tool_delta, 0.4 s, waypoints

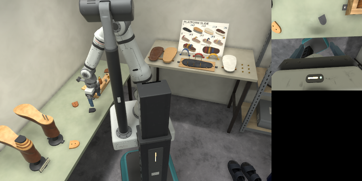R -308 868 925, 0 100 1, 28 -1 96, 92. Base. Camera 1037, -4 66 75, 100 5 0

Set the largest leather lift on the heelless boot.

R536357555501500474500 B500500500
